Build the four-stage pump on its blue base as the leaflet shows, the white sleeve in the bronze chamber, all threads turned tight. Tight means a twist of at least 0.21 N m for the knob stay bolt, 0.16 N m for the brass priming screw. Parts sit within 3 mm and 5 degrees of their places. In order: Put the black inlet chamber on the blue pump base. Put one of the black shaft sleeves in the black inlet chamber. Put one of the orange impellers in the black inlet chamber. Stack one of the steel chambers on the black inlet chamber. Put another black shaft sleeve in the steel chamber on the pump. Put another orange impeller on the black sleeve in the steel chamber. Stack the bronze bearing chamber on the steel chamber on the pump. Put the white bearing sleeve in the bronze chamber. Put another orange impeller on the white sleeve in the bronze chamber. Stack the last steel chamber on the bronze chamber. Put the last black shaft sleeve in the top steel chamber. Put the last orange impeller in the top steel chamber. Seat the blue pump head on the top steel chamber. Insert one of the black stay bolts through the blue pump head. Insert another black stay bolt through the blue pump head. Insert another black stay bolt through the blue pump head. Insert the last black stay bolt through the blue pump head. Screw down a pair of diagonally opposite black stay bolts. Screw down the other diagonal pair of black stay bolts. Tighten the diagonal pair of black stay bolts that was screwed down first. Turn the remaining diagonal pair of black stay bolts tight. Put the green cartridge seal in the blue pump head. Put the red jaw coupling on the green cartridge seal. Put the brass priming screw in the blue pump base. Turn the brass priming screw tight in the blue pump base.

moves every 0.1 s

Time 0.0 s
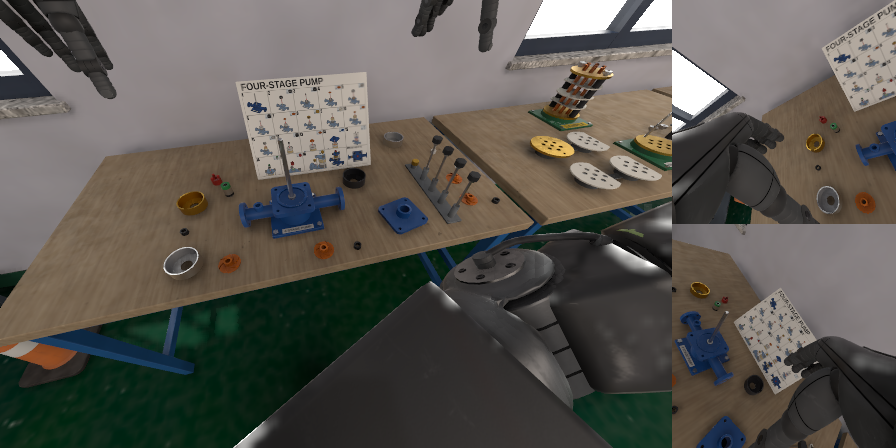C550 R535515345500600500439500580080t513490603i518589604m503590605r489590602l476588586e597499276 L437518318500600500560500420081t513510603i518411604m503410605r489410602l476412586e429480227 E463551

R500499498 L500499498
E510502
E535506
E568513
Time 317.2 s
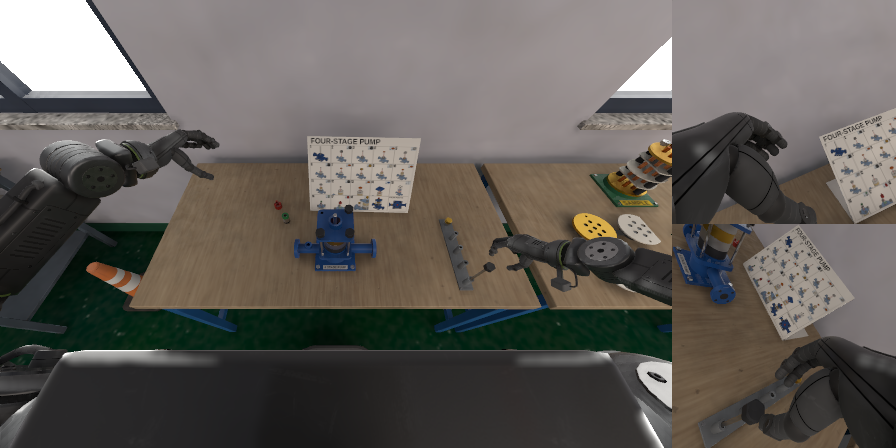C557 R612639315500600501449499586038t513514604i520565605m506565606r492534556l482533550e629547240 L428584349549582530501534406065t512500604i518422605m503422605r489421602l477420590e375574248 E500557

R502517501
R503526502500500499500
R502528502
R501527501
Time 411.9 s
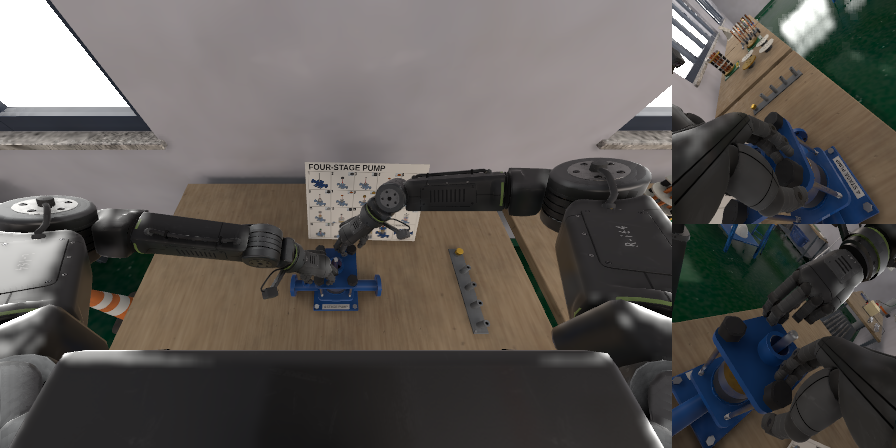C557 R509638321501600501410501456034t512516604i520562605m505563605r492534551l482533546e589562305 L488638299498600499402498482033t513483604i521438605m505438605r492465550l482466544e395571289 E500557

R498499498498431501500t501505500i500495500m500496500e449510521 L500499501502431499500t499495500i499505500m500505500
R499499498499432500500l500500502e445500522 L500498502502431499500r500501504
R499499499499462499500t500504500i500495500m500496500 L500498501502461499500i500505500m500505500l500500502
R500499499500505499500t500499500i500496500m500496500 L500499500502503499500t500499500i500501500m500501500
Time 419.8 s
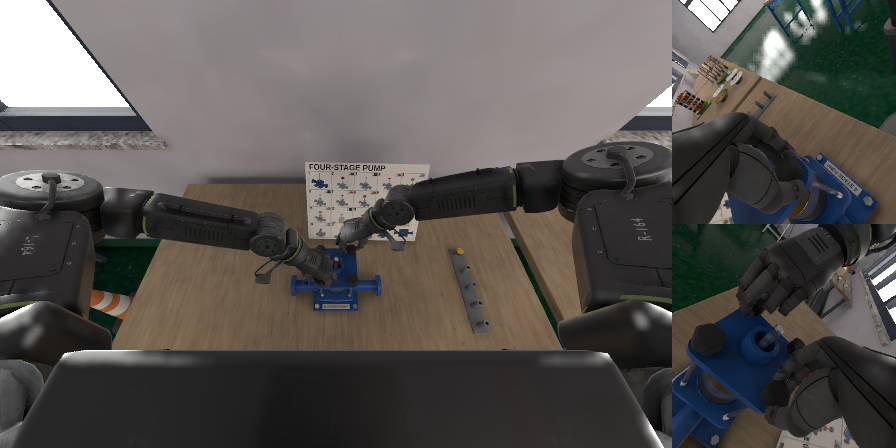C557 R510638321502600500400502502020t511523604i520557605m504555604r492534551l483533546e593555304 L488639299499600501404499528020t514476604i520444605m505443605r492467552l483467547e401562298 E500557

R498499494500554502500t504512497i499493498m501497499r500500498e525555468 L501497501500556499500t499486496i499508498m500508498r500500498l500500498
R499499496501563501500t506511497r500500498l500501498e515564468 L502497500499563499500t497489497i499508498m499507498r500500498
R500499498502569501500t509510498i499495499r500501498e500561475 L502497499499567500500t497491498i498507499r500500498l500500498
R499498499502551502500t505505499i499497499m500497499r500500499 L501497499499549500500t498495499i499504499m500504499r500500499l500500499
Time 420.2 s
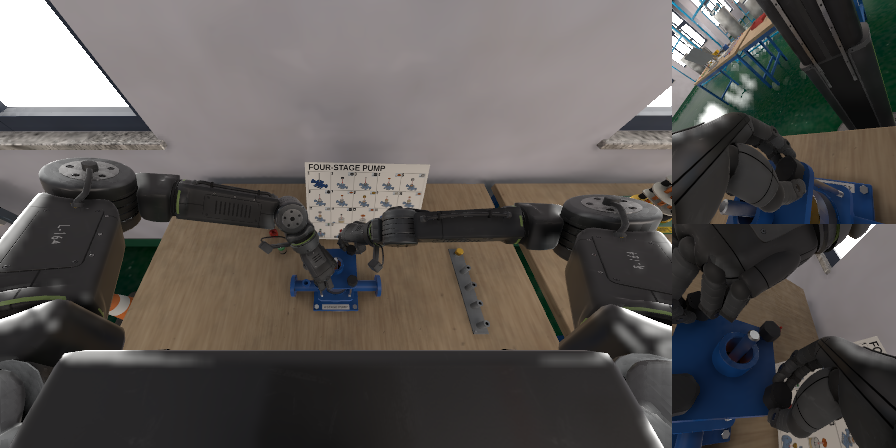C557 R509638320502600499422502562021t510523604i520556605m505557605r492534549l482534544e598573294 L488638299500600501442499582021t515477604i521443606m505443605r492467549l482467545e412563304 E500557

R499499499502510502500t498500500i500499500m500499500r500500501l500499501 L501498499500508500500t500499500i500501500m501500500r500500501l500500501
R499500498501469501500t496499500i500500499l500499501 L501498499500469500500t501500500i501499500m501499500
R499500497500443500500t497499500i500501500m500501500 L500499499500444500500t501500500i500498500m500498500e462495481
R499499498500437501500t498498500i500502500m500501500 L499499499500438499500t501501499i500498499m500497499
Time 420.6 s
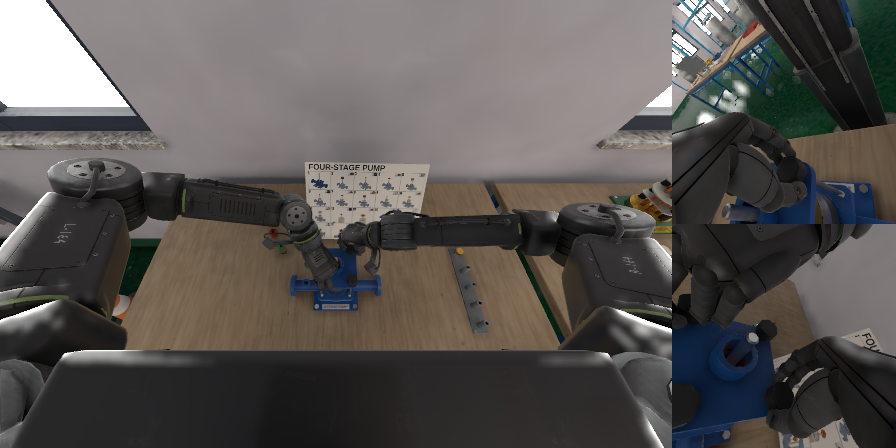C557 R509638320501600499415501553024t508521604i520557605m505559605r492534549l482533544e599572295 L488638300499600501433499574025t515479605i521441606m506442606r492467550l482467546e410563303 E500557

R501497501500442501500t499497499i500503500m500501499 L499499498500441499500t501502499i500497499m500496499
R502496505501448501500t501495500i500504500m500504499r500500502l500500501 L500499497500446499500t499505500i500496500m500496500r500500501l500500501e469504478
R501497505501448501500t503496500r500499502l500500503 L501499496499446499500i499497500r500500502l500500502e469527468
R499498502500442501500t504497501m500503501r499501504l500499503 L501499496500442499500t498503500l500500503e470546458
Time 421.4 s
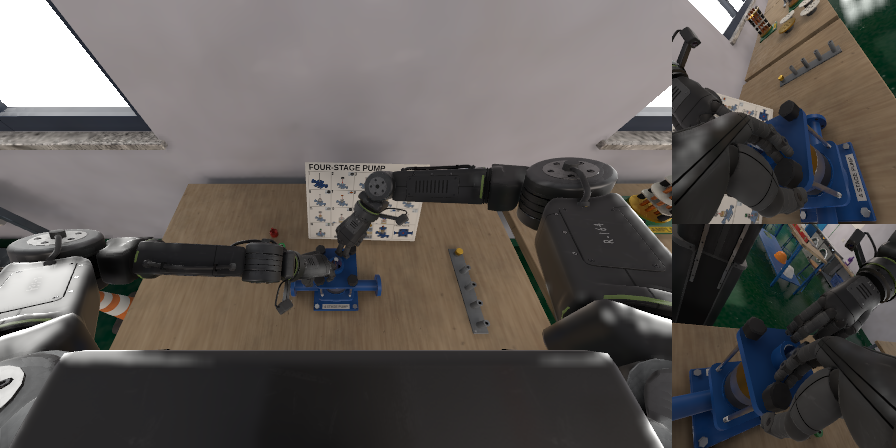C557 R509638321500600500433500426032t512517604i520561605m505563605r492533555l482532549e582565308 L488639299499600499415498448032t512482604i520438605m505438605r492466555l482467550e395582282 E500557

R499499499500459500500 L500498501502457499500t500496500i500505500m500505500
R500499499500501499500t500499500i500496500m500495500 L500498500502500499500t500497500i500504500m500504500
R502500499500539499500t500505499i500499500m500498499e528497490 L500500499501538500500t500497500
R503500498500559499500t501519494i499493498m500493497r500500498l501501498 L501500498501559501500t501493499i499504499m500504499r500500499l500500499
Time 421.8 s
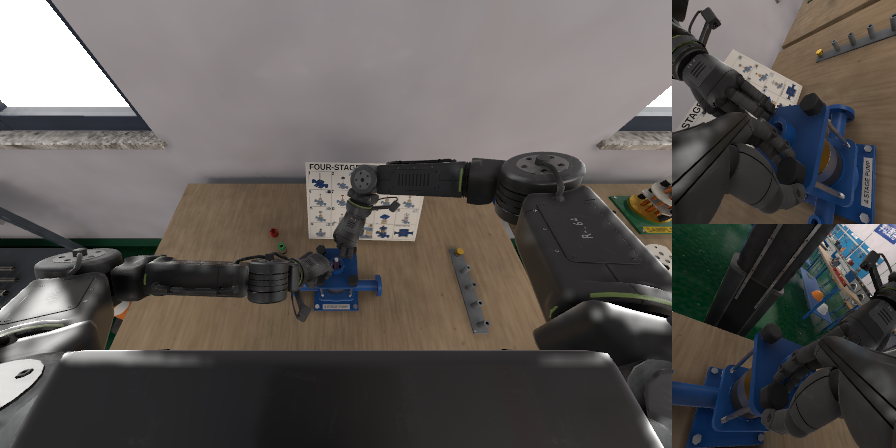C557 R509638321500600500447500415025t512519604i520557605m505557605r492534556l482533550e578564310 L488638299500600499426499432024t513479604i520443606m505443606r491466556l482467550e396586280 E500557

R503500499500566500500t504531488i498488496m500488495e544488482 L501500498500566500500t502481494i498510497m499509496r500500497l500500498
R502499498501568500500t505530488i498486496m499488495r500500497 L500499499500568499500t503473489i498514495m499514493l501500498
R501499498501564501500i498485496m499487495l500500498 L499498501500563499500t502477492i499511497m500512495l501500498
R500498497500557502500t506526490m499488495r500500498e516472495 L499497503500555499500m500513495r500500498l501500498
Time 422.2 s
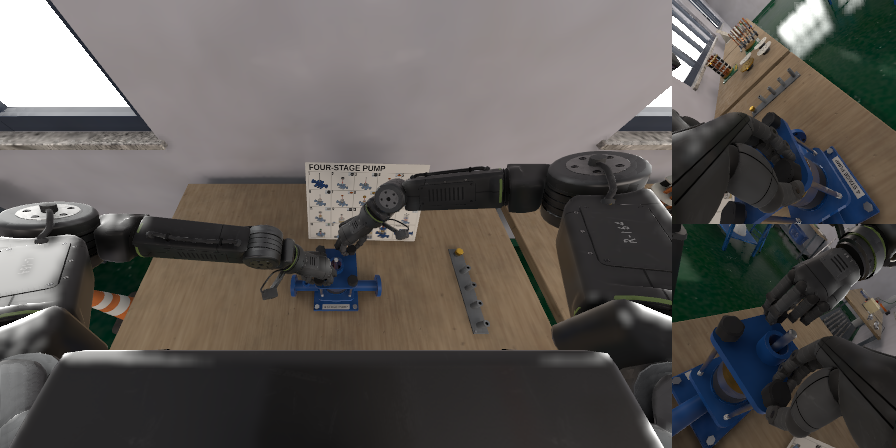C557 R510638321502600501403502474019t511524604i521557605m504555604r492534553l482533548e591558305 L488639299499600500400499502020t513477604i520445605m504443605r491466553l482467548e397569292 E500557

R499498495500549503500t505523492i498487496m500490496r500500498l500500498e516497490 L500497502500548499500t501480493r500500498
R498499494499548502500t504517494i498490497m501493497r500500498l500500498e523531478 L501498502500550499500t499484495i499508498m500510497r500500498l500500498
R498499495500555501500t505515496i498492498m501495499r500500498 L501498501500557499500t498487496i499507498m500509497r500500498l500500498
R499499497501564501500t507513497i498494499m501496499r500500498l500501498 L501497500500564500500t496490497i499506498m500507497r500500498
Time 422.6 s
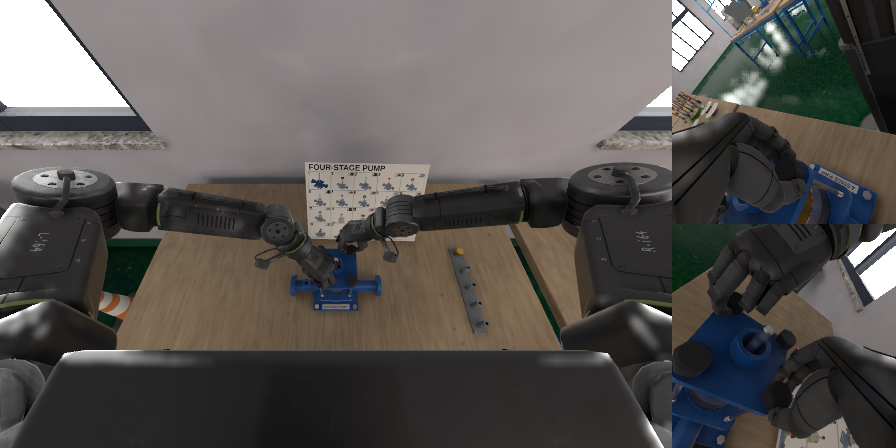C557 R509638320501600499405502531020t508523603i520556605m504556604r492534551l482533545e597563299 L488639299499600501417499556021t515476604i521443605m505443606r492466551l482467546e405563300 E500557

R499498498502569501500t506511498i499495499r500500498 L501497499499567500500t496492498m500507498r500500498l500499498
R499498499503559502500t505510498i499495499m501496499r500501498l500501498 L501497499499557500500t495494499i498506499m500506498r500499498e545503521
R498498499502538502500t503508498 L501497499499537500500t497492498m500507498r500499498l500499498
R498498499502518501500i499495499r500501499l500501499 Li499506499
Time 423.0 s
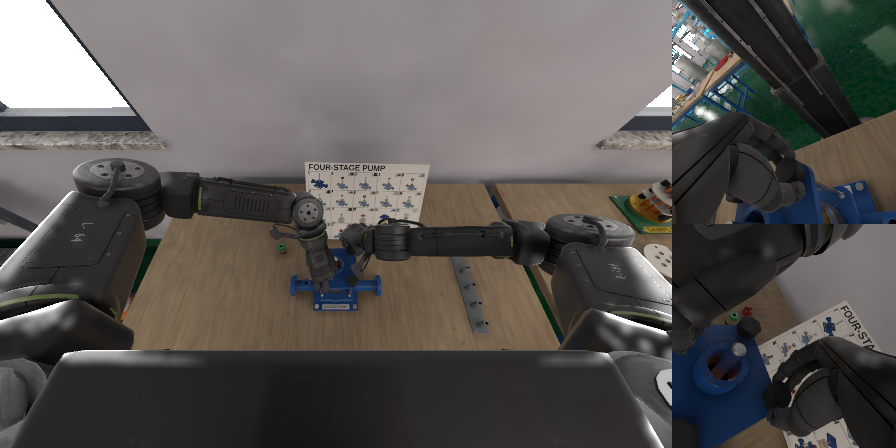C557 R509638321500600499444500583021t509523604i521557605m505556605r492534548l482535543e597580292 L488639299500600500468500595022t513478604i520443606m505443606r492465549l482466544e418565307 E500557

Rt503508498m500496499r500501499 Lr500499499l500499499
Ri499496499m500497499
Lt498494498i499505498m501505498r500499499
R499499498500496500500t503506499i499497499m500498499 L500499499500497500500t498496499i499504499m500504499
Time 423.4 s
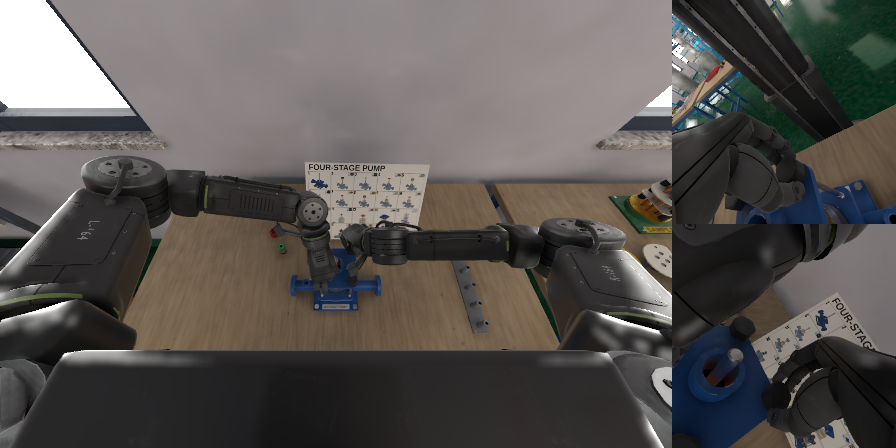C557 R509638321500600500449500586021t509523604i520557605m505556605r492535547l482535543e596581292 L488639299500600500473500596022t513478604i520443606m505443606r492465548l482465543e419565307 E500557

R499499498500478500500t501502500i500499500m500499500 L500499499500479500500t499498500i500501500m500501500
R499500498500457500500t500499500i500501500m500501500e511467509 L500499499500457500500t501500500i500499500m499500500r500501500e468498486
R498500497500440500500t500499500i500501500m500501500 L499499499500441499500t500501500i500499500m500499500
R499499498499435501500t500498500i500502500m500501500 L499499499500435499500t501502500i500498500m500498500
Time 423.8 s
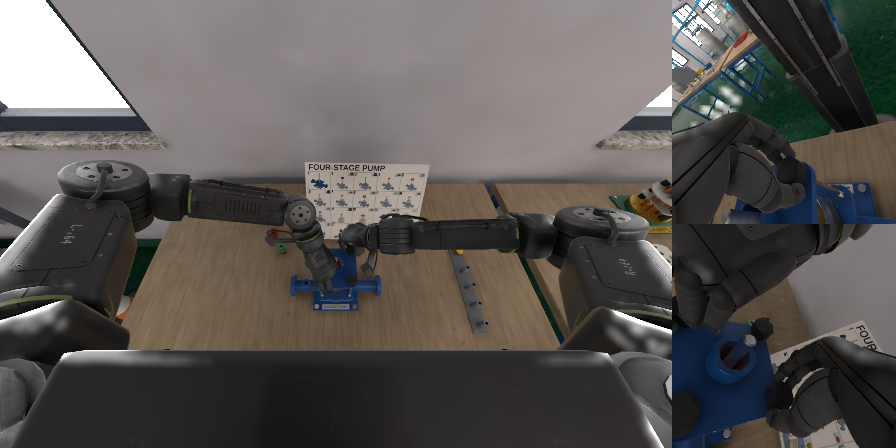C557 R509639320501600500420501560024t509521604i520558605m505559606r492535547l482535543e598573295 L488638300499600501439499579024t512479604i521442606m505443606r492465547l482465543e411564304 E500557

R500497500499440501500t500497500i500503500m500501500 L498499498500439499500t501502500i500498500m500497500e464491480
R501496504500448501500t500495500i500504500m500503499r500499501l500499501e478455527 L499499498500445499500t500505500i500495500m500494500r500500501l500501501
R502497506501452501500t502496500r500498503l500500502e483488514 L500499497500449499500t500504500i499496500m500496500r500502502l500501503e472509477
R500498503500447501500t503497500r500499505l500499503 L501499496500447499500i499498500m500497499r500501505l501502504
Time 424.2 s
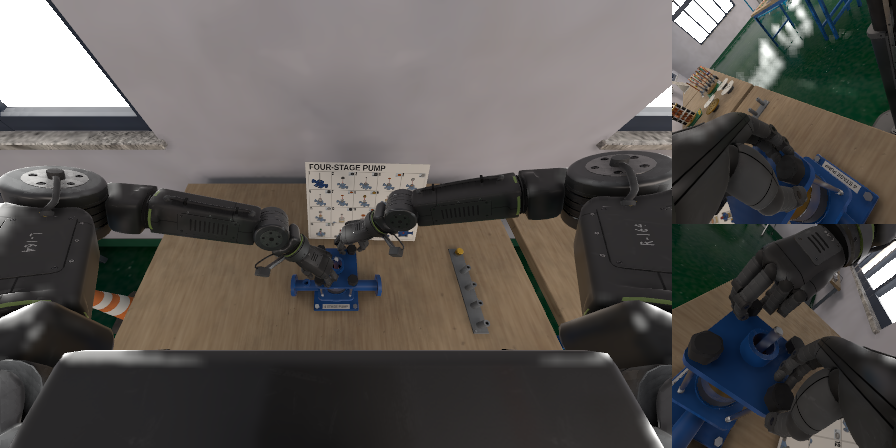C557 R510638321502600500400502499032t509517604i520562605m505562605r492534548l481535544e594558303 L488638300498600500403498525033t513483604i521437606m505438606r492466548l481466544e401563297 E500557

R499498499499440502500l501498505 L502499497500442499500m500500499l500501503
R498498497499435502500t502499500r500500502 L501499498501436499500r500500503
R498498497499433502500t501503501i500497500m501498501r500500504l501499504e458514518 L500499500502432499500t500496500i500504500m500503500r500500504l500500503
R498498498499432501500t501505501i500495500m501496501e448504522 L500499501502430499500t500495500i500506500m500505500
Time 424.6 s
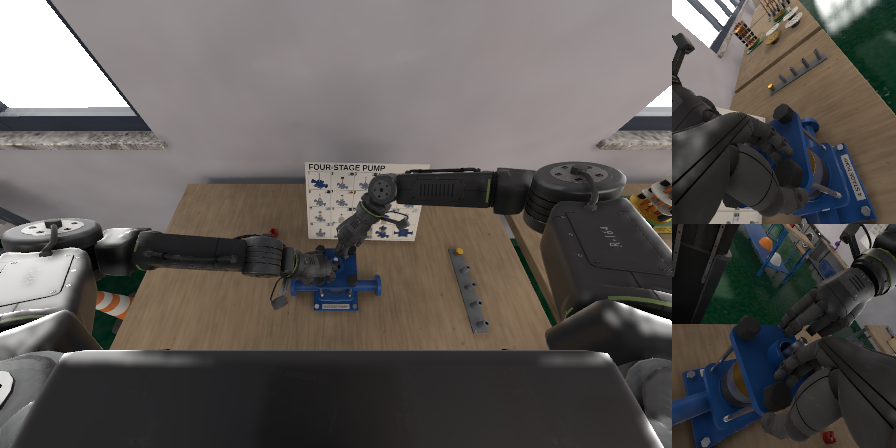C557 R509638321500600501424500434033t512516604i520562605m505563605r492534553l482533548e585565307 L488639299498600498409498458033t513483604i520438606m505438605r492467553l482467547e394578285 E500557

R499498499499438500500t501505500i499495500 L500498501502437499500t500495500i500506500
R500499500500475499500t500505500i499495500m500495500e476497510 L500498501502474499500t500496500i500505500m500505500
R501500499500517499500t500505499i499499500m500498499 L500499499502516500500t500496499i500504499m500502499
R502500498500550499500t501513497i499495499m499495498r500500498l500500499e535495488 L500500499502549500500t501486497i499508498m500506498r500499498l501500499
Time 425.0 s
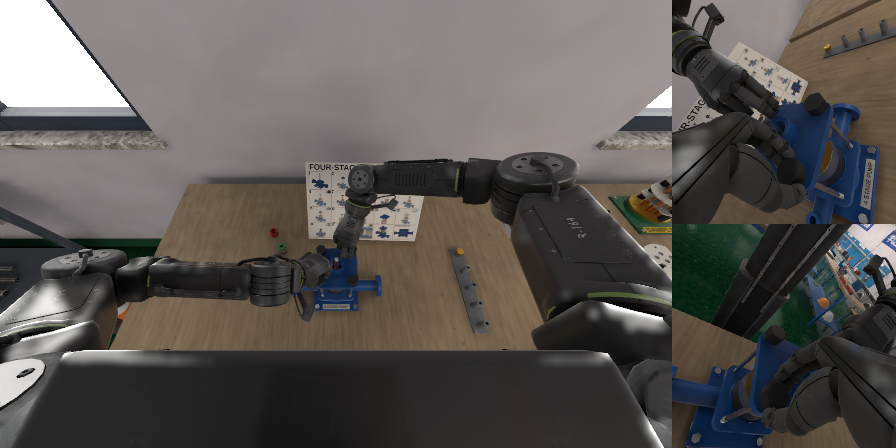C557 R509638321500600500455500411024t512520605i520557606m506557605r492534556l482533550e576565310 L489638299500600499433499426024t513479605i520443606m505443605r492467555l482467550e398588280 E500557

R502500498500563500500t502521493i499491497m499492496l500500498 L501500498501564500500t502477492i498512496m500509496r500500497l501500498
R502500498500567500500t504521493i499490497r500500497 L500499499500568500500t502479493
R502499498500567500500i499489497m500493498l501500498e534478486 L500499499499567499500m500509497r500500498l500500498
R501499497501562501500t506518494r500500498l501500498 L500498501500560499500t502482494r500500498l500500498
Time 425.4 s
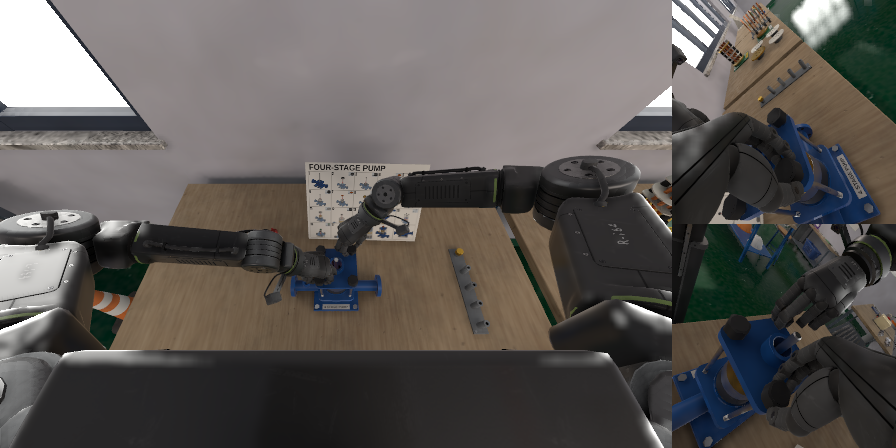C557 R509638321502600500407502464019t510524604i520557605m505555604r492534553l482533548e590561305 L488639299499600500400499491021t512477604i519444605m505444604r492467553l482467548e396571290 E500557

R500498496500554502500t506517495m500494499r500500498e516482493 L500498502500553499500t502483495i499510498m500508498r500500498
R499498494500549502500t505515496i498491498r500500498l500500498e521515483 L500498501500548499500t502484496i499509498m500507498r500500498l500500498
R498499494499552502500t504514497m500495499r500500498l500500498e527548470 L500498501500553500500t501486496i499508498r500500498
R498499495501560501500t506512497i499493498m500496498r500500498e520562467 L501499500500560500500t500489497m500505498r500500498l500499498
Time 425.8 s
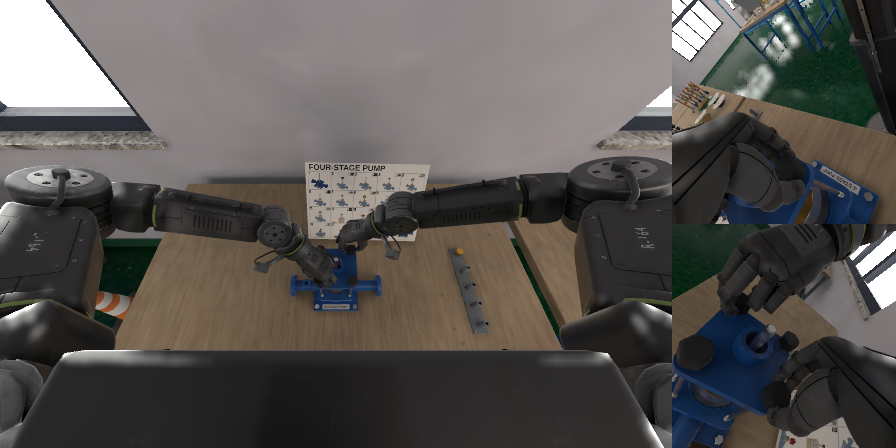C557 R509638321502600499403502523020t508523604i519556605m505555605r492534551l483533546e596561300 L488639299499600501413499549021t515477604i520443606m505443605r492467550l482467545e404562299 E500557

R499499497502567501500t509511498i500495499m500497499r500500498l500500498 L501499499499566500500t498492498i499507498m500504499r500499498
R499498498503563501500t508507499i500496499m500498499 L501498498499561500500t498495499i499506499m500503499l500500499
R499498498502527502500t502502500i500498500m500498500r500500501l500500501 L500498499499525500500t499498500i500502500m500501500r500500501l500501500e521502510
R498499497501484501500t498499500i499499500m500499500l500500501 L500499499500483500500t500499500i500499500m500499500l500501501
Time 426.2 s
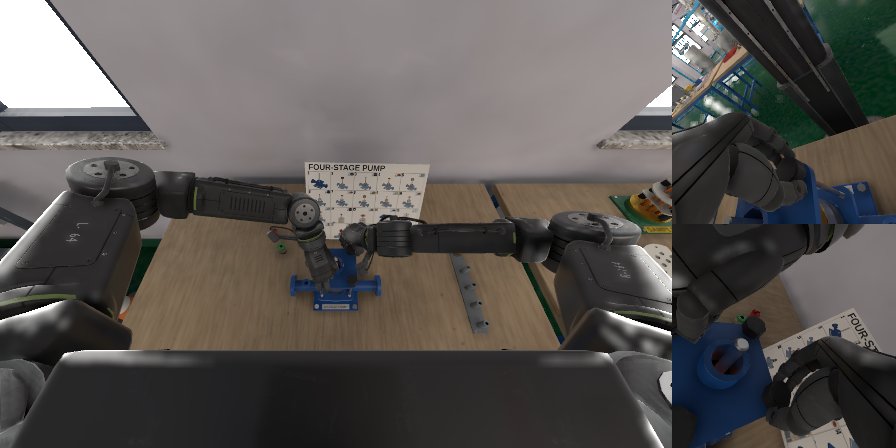C557 R509638321501600499436501577022t510523604i520558606m505557605r492533549l482533544e597578293 L488638299500600500459500591022t515478605i520443606m505444605r492466549l482466544e415564306 E500557

R498500497500451501500t498499500i499500500m500501500e504458516 L499499499500451500500t500500499i500498500m500498500
R498500497500438501500t498498500i499501500 L499500498500438500500t500501500i500498500m500498500
R500498500500440501500t499497500i500502500m500501500e484438532 L498499498500439500500t500502500i500498500m500497500
R501496504501446501500t501493500i500505500m500503500r500500501l500500501 L499499498500444499500t500505500i500495500m500495500r500500501l500500501
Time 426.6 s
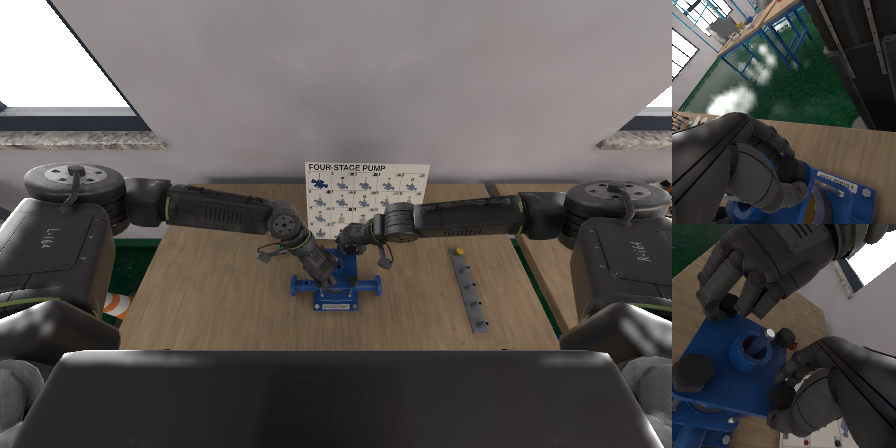C557 R509639319501600499403502526026t508520605i519559606m504559605r492533550l482533545e597564299 L488639300499600501415499552026t515480605i520440606m505441605r492466550l482467545e405563300 E500557

R501497505501449501500t503494500m501505500r500500503e482487516 L500498497500447499500t499504500i500496499r500500502l500500502e472509477
R500498503500445501500t504497500i501502500m501503500l500499502e481512510 L501499496500445499500t498503500i500498499m500498500l500500503
R499498499499440502500r499501503l500499502 L502499497500440499500r500500502
R498497498499435502500t502501500r500500502e465519515 L501499499501435499500l500500502
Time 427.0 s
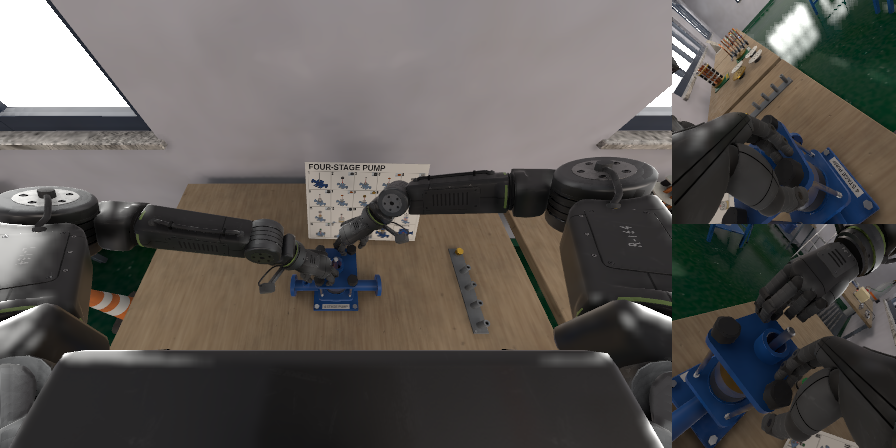C557 R510638321502600501406502466035t511515605i520562606m505563605r492534553l482532547e591562304 L488638299498600499400498493034t513483605i520437605m505437605r492466552l482467548e396569291 E500557

R498498498499433502500t502505500i500495500m500496500r500500502l500500503 L500499500502432499500t499496500i500503500m501503500r499500504l501500502
R498498498499431501500t501506500i500493500m500495500e447504522 L500498501502430499500t500494500i500505500m501505500
R499499499499441500500m500495500 L500498502502439499500
R500499499499479499500t500502500i500498500e479496509 L500498501502477499500t500496500i500505500m500505500l500500501
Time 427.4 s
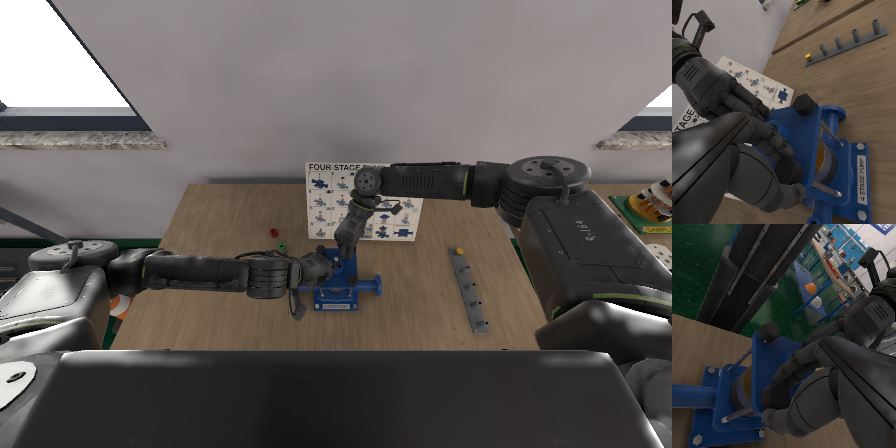C557 R509638321499600500455499411025t512520605i520557606m505559605r492534555l482532550e576565310 L488639299499600498432498427026t513479605i520441605m506441605r491467556l482467550e397587281 E500557

R501500499500521499500t501508498i499495498m500497498l500501500 L500499500502519500500t500497499i499501500m500502499
R502500499500551499500t501517495i499491497m500493497r500500498l501500498e537494487 L500500499502551500500t501485496i499506499m499506498r500499498l500500499
R502499498500564499500 L501500499501564500500t502477492i498510497m499510496r500500497l500500498
R502499498500568500500t504517495i499491497r500500497l501500498 L500499499500567499500t502476491i499512496m499511496l501500498
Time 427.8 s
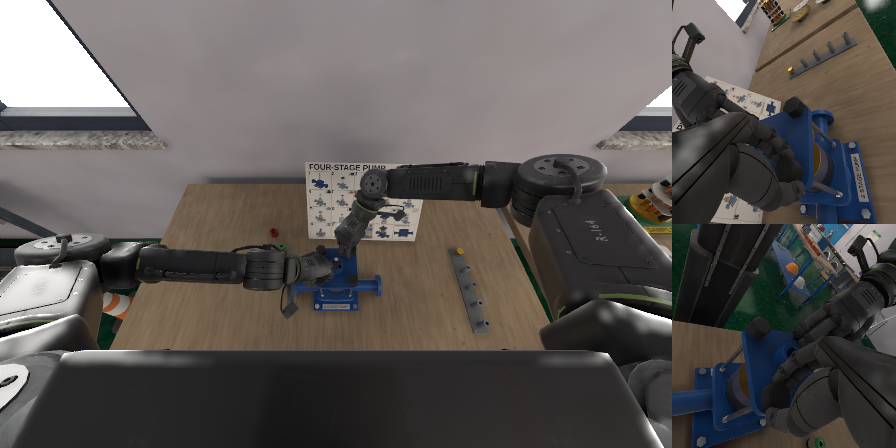C557 R509638321500600500426500432020t510522604i520556605m505555604r492534554l482533549e584563308 L488639299498600500410499456021t513477604i520444605m505442605r491466554l482467549e395579284 E500557

R501499498501567500500t505517495i498490497m499495498l501500498e532478487 L500498501500566499500m500513495r500500498l501500498
R501499498501560501500t506518495m499494498r500500498 L500497502500558499500t501478492i499510497m500512496r500500498l501500498
R501498496500552502500t506517495r500500498l500500498e514482494 L501497503500551499500t501480493i499508498r500500498
R499498494500547503500t505516495i498489497m500495498r500500498l500500498e521515483 L501498502500547499500t501482494i499507499m500510497r500500498l500500498
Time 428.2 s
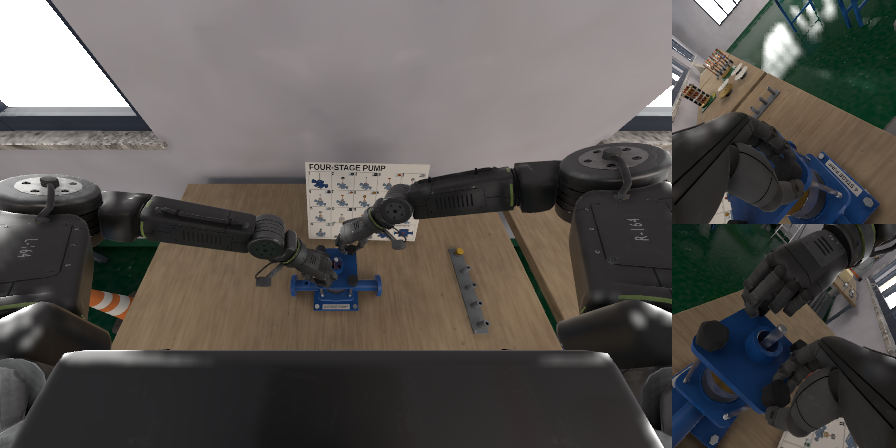C557 R510638321502600501400502497020t511523604i520557605m504555604r492533551l483533547e592555304 L488639299499600501403499524020t514476604i520444605m504443605r491466552l482467547e400562297 E500557

R498499494500551502500t505515495i498489497m500496498r500500498e526547471 L502498502500552500500t499484495i499507498m501509497r500500498l500500498
R499499496501560501500t506514496i499490498m501496499r500500498l500500498 L502498500500560500500t498486496m501508497r500500498
R500498498502567501500t509514496i499492498 L502498499499566500500t496488496i498506498m501507497r500499498l500499498
R500498498502567501500t506513497i499493498m501496499r499501498l500501499 L502498499499565499500t495489497r500499498e548507522
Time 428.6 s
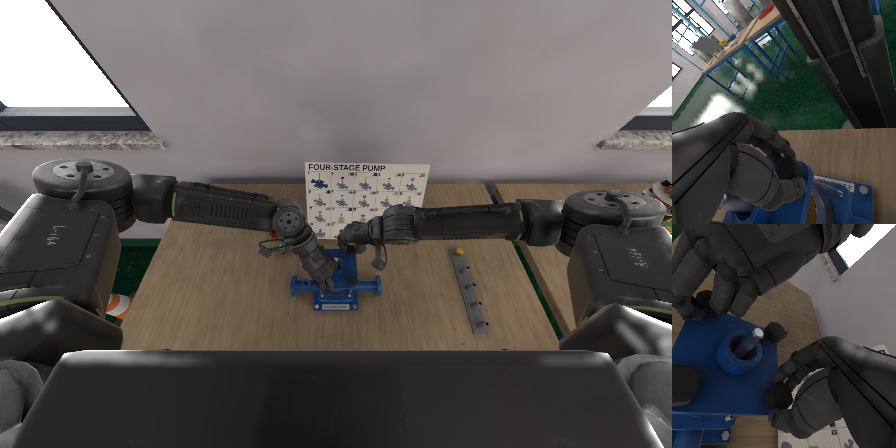C557 R509638320502600499417502556020t508523603i520556605m505556604r492533549l482533544e599572295 L488639299499600501436499577021t516476604i521443605m505442605r492467550l482467545e410563303 E500557

R499498498502549502500t505512497 L502497499499547499500t495490497m500507498
Rt504511498m500496499 L502497499499526500500t495488497r500499499l500499499
R498498498502510501500t504510498i499493498r500501499l500501499 Lt496487496r500499499
L501498499l500499499
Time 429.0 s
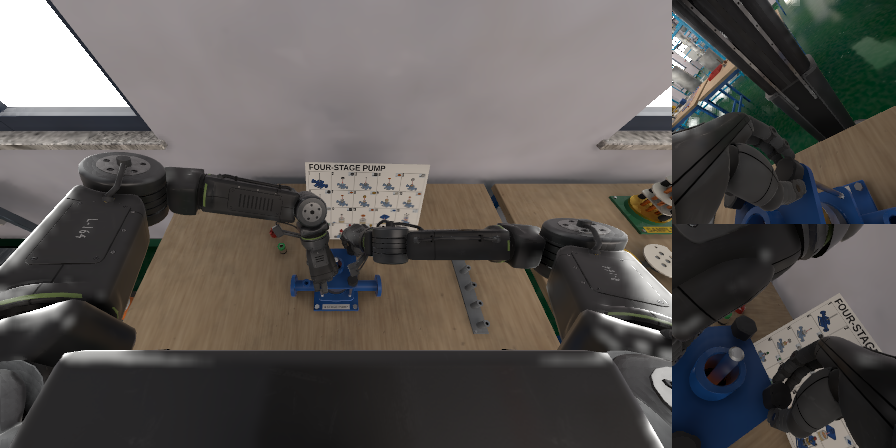C557 R510638321500600500448500585021t508523604i520556605m505556604r492534548l482534544e596581292 L488639299500600500472500596021t514477604i520443605m506442605r492465548l482465543e419564307 E500557

R499498498r500501499 Lt496487496r500499499
L502498499500501500500t495488496
Rt505510498i499494499m500497499r500501499l500501500
Rt505509498
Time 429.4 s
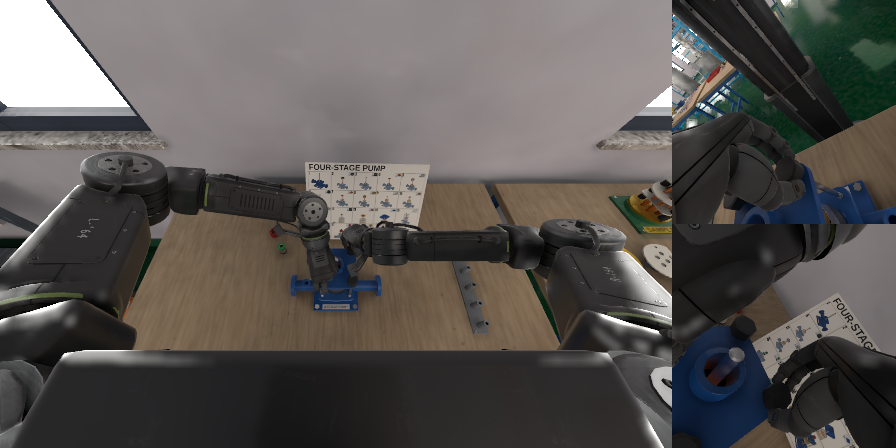C557 R510638321500600500448500586021t508523604i520556605m505556605r492535547l482535543e596582292 L488639299500600500473500596021t514476604i520443605m506442606r492464547l482465543e420564308 E500557

R499498498500489500500t502505499i499497499m500498499 L502498499501489500500t498494499i500503500m500504499
R499499498500467500500t499500500i500500499m500499500r500499500l500499500e509475506 L502498499501468500500t501500500i500499500m500501500e476498491
R499500498500447500500t500499500i500501500m500501500 L501499499501448500500t500501500m500499500
R499499497499436500500t500498500i500501500m500502500 L500499499500437500500t500501500i499499500m500498500e458493480
